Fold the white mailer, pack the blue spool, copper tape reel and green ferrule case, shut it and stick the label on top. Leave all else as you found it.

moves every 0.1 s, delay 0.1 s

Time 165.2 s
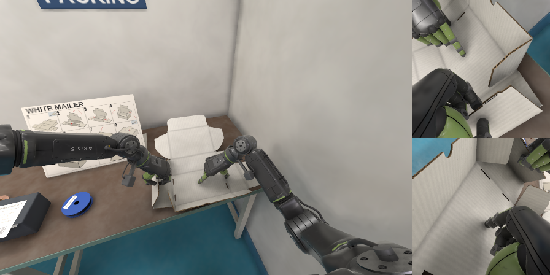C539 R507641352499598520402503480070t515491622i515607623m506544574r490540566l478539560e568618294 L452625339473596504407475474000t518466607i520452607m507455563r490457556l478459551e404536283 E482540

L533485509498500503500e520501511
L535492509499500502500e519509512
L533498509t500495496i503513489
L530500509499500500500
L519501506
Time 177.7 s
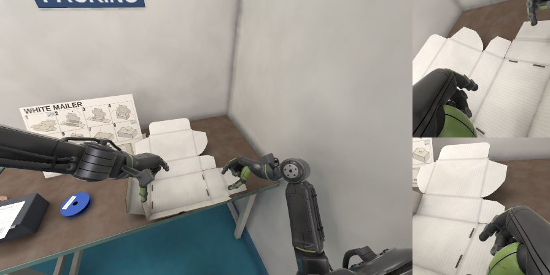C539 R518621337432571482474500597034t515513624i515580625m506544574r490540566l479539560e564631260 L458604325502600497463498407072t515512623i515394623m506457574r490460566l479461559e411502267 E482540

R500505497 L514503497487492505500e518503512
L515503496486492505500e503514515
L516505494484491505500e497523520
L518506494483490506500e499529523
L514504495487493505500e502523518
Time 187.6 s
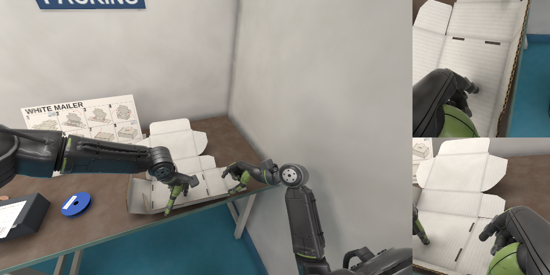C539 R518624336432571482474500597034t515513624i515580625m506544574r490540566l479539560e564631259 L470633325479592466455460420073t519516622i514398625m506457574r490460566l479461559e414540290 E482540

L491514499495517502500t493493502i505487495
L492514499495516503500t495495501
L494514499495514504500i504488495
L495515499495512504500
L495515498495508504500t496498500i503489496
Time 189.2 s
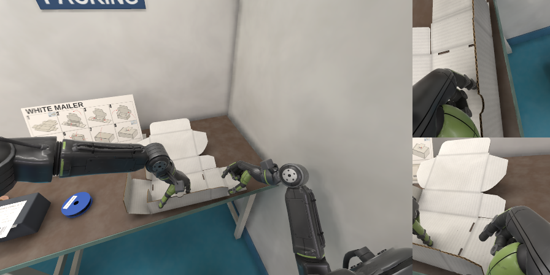C539 R518624336432571482474500597034t515513624i515580625m506544574r490540566l479539560e564631259 L468633328470592475431461439070t515509623i516392623m506457574r490460566l479461559e410545289 E482540

Li501498499
Lt495498500
Lt499498500i501499500
Li501501501
Lt500497500i500504501
Lt498497501i500506502
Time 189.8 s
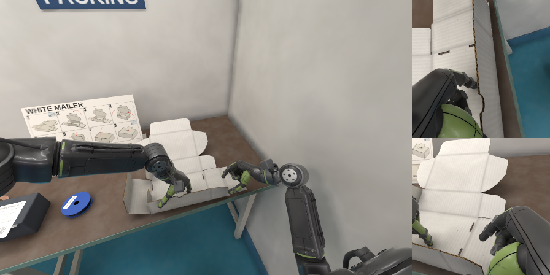C539 R518624336432571482474500597034t515513624i515580625m506544574r490540566l479539560e564631259 L468633328470592475431461439071t515510622i516392622m506457574r490460566l479461559e410545289 E482540

Lt499497500i499508502
L494514497t496497501i499509503
Lt497496500i499511503
Lt500498501i499513504
Lt497497501i499514504
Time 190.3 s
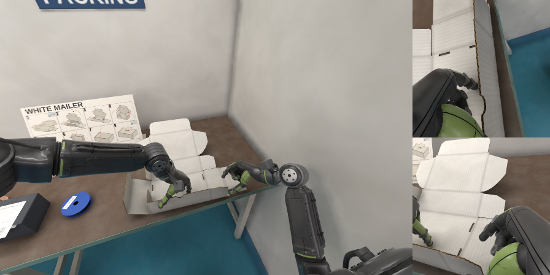C539 R518624336432571482474500597034t515513624i515580625m506544574r490540566l479539560e564631259 L468633328471592475430462440071t517511622i516394623m506457574r490460566l479461559e410545289 E482540

L492515496t495497501i499515504
Lt495496500i499514503
Lt500496501
L491515496
Lt497496501
Lt494496501
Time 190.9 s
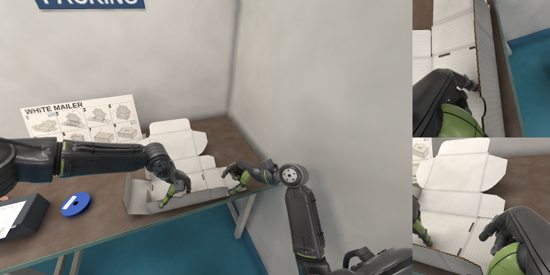C539 R518624336432571482474500597034t515513624i515580625m506544574r490540566l479539560e564631258 L468633328471592475430462440070t519512622i516396624m506457574r490460566l479461559e410545289 E482540

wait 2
Lt496496500
Lt496496500
Lt495497500
hold
Lt497497501
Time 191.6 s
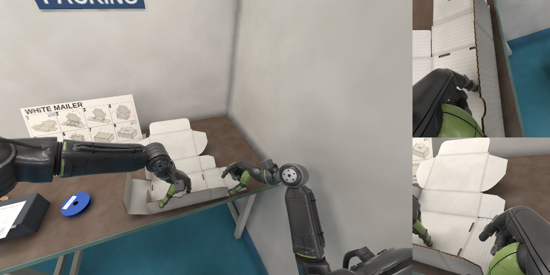C539 R518624336432571482474500597034t515513624i515580625m506544574r490540566l479539560e564631258 L468633328471592475430462440070t518511623i515396624m506457574r490460566l479461559e410545289 E482540

Lt496497501
Lt498497501
Lt495497500
L490516495t500497500
Lt499497500
Lt496497500
Lt494498500
hold
L490516495494500507500t498498501
Lt495497501
Lt496497501
Lt495496500
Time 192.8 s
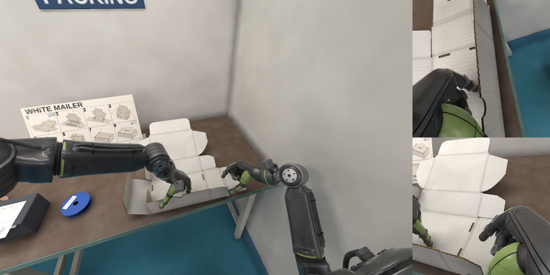C539 R518624336432571482474500597034t515513624i515580625m506544574r490540566l479539560e564631258 L469633328471593476430462440070t518511622i515397624m506457574r490460566l479461559e410545289 E482540

hold
Lt496497500
Lt497498501
R494510502500502500500e506500493 Lt496497501
R488523503500503501500t500497500i500503500e506501486
R487521511499503503500
R489510522498501505500t500497500i500503500 Lt496497500i501512503
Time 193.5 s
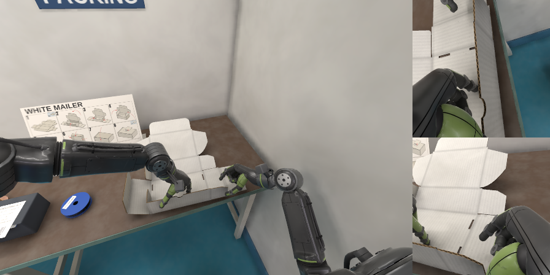C539 R515630337430570483476500597035t515512624i515581626m506544574r490540566l479539560e565631256 L469633328471593476430462440069t517510623i515397624m506457574r490460566l479461559e410545289 E482540

R488503529499500506500t500497500i500503500e500497523 Lt495497500
R486502529499500505500t500497500i500503500e504495523 Lt496498500
R481502524498500504500t500496500i500505500e497497523 Lt498498500
R476501520497498503500t500497500e489498522 Lt495498500
R471501513496496501500t500496500i500505500
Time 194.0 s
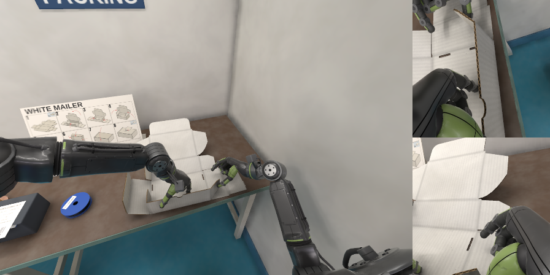C539 R508632350424562481476501597046t515504624i515587626m506544574r490540566l479539560e564630266 L468633328471593476430462439068t518510622i515397624m506457574r490460566l479461559e410545289 E482540

R469500507496494499500t500497500
R469501501495493497500 Lt496498500
R469502496494492496500
R471503489494492495500t504503501
R474503483494492494500t504503501e501495512 Lt495497501
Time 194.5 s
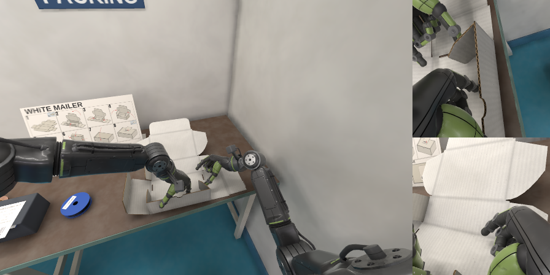C539 R493633351430562465464511592052t513500624i515591626m506544574r490540566l479539560e557628277 L468633328471593476430462440069t518511622i515397624m506457574r490460566l479461559e410545288 E482540

R480503479494492493500e507495510
R487503478494493492500t503502500
R492501485496495495500
R497500495499498498500t501502500i500497500 Lt496497500
R508497508503503502500t499503500i500490500
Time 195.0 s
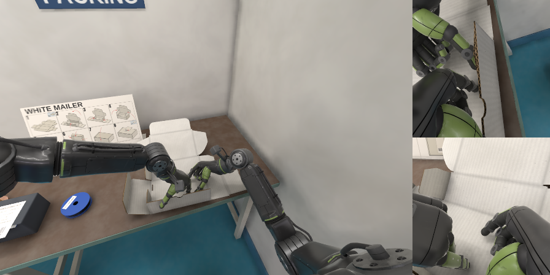C539 R486634341442565451455524586046t516506625i515591626m506544574r490540566l479539560e558626282 L469633328471592476430462439069t518511623i515397624m506457574r490460566l479461559e410545289 E482540

R521493521508509504500t499503500i500490500 Lt494497500
R533491528511509502500i500496500
R538491529513505497500t500503500i500498500
R540493527514503493500t500503500
R540494527514502491500
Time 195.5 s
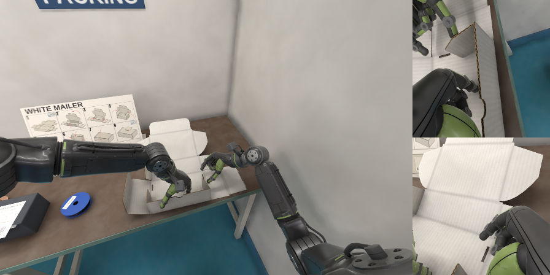C539 R501631353438573470464507593037t515510625i515582626m506544574r490540566l479539560e564625281 L469633328471592476430462439067t518509623i515397624m506457574r490460566l479461559e410545289 E482540

R538498528512502491500t500501500i500498500 Lt493498500
R533502531510503492500t500510499i500488499m500500498r500500498l500500499
R519513533505506496500t500502500i500497500m500499500r500501500l500499500 Lt494499500
R501524533499508500500i500503500m500500501r500500501
R484524522m500500501r500500501l500500501 Li502511503
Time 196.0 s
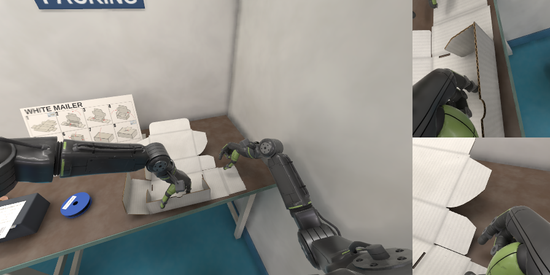C539 R517635371445583487472497596029t515515625i515577625m506543574r490540566l479539559e571621286 L468633328471592476430462439067t519509623i515397624m506457574r490460566l479461559e409545289 E482540

R475514509499501501500
R476502498503496503500
R482493491506492504500
R490487487508488507500e501504493
R497483485509486511500e504503492
